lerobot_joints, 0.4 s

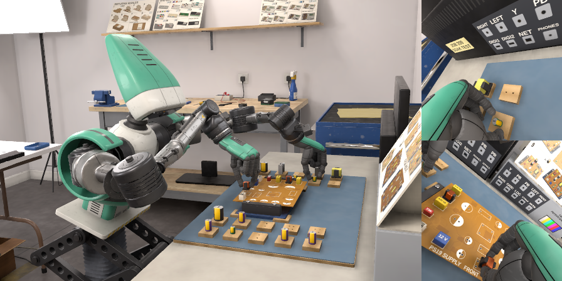R joints 114 37 -71 125 66 -103 81, 492 -47 923, 3 0 -100, 100 -1 3, 5, tips 15 32 124, 16 60 126, 7 45 63, -10 43 56, -22 42 51. L joints 119 38 -86 95 58 -105 95, 640 189 889, 3 3 -100, -70 -71 -4, 13, tips 15 -27 124, 15 -67 126, 6 -43 74, -10 -40 66, -22 -39 60. Torso joints 95. Base. Camera 834 -1153 1282, -37 91 -20, 93 37 -3
{"right_j1.pos": 114.4, "right_j2.pos": 37.0, "right_j3.pos": -70.6, "right_j4.pos": 124.7, "right_j5.pos": 65.8, "right_j6.pos": -102.9, "right_j7.pos": 80.7, "right_grip.pos": 6, "right_thumb_x.pos": 15.3, "right_thumb_y.pos": 31.6, "right_thumb_z.pos": 124.4, "right_index_x.pos": 15.6, "right_index_y.pos": 59.6, "right_index_z.pos": 125.6, "right_middle_x.pos": 6.9, "right_middle_y.pos": 44.6, "right_middle_z.pos": 62.7, "right_ring_x.pos": -9.8, "right_ring_y.pos": 42.7, "right_ring_z.pos": 55.9, "right_little_x.pos": -22.1, "right_little_y.pos": 42.0, "right_little_z.pos": 51.2, "left_j1.pos": 118.5, "left_j2.pos": 37.8, "left_j3.pos": -86.0, "left_j4.pos": 94.6, "left_j5.pos": 57.9, "left_j6.pos": -105.0, "left_j7.pos": 94.8, "left_grip.pos": 13, "left_thumb_x.pos": 14.8, "left_thumb_y.pos": -27.3, "left_thumb_z.pos": 124.1, "left_index_x.pos": 14.9, "left_index_y.pos": -66.6, "left_index_z.pos": 125.9, "left_middle_x.pos": 6.3, "left_middle_y.pos": -43.1, "left_middle_z.pos": 73.8, "left_ring_x.pos": -9.9, "left_ring_y.pos": -40.4, "left_ring_z.pos": 66.0, "left_little_x.pos": -21.5, "left_little_y.pos": -38.9, "left_little_z.pos": 59.9, "t1.pos": 94.6, "forward.pos": 0.0, "left.pos": 0.0, "turn_left.pos": 0.0}

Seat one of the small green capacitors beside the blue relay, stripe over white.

{"right_j1.pos": 113.0, "right_j2.pos": 37.9, "right_j3.pos": -70.4, "right_j4.pos": 125.2, "right_j5.pos": 65.4, "right_j6.pos": -101.4, "right_j7.pos": 81.2, "right_grip.pos": 0, "right_thumb_x.pos": 16.3, "right_thumb_y.pos": 43.2, "right_thumb_z.pos": 121.2, "right_index_x.pos": 17.1, "right_index_y.pos": 48.5, "right_index_z.pos": 122.1, "right_middle_x.pos": 6.9, "right_middle_y.pos": 44.6, "right_middle_z.pos": 62.5, "right_ring_x.pos": -9.9, "right_ring_y.pos": 42.1, "right_ring_z.pos": 56.4, "right_little_x.pos": -21.4, "right_little_y.pos": 41.2, "right_little_z.pos": 51.9, "left_j1.pos": 118.2, "left_j2.pos": 37.8, "left_j3.pos": -86.1, "left_j4.pos": 94.5, "left_j5.pos": 57.7, "left_j6.pos": -104.7, "left_j7.pos": 94.9, "left_grip.pos": 3, "left_thumb_x.pos": 14.9, "left_thumb_y.pos": -34.0, "left_thumb_z.pos": 124.1, "left_index_x.pos": 15.7, "left_index_y.pos": -57.6, "left_index_z.pos": 125.2, "left_middle_x.pos": 6.2, "left_middle_y.pos": -43.2, "left_middle_z.pos": 74.1, "left_ring_x.pos": -9.9, "left_ring_y.pos": -40.4, "left_ring_z.pos": 66.1, "left_little_x.pos": -21.2, "left_little_y.pos": -39.0, "left_little_z.pos": 59.2, "t1.pos": 94.6, "forward.pos": 0.0, "left.pos": 0.0, "turn_left.pos": 0.0}
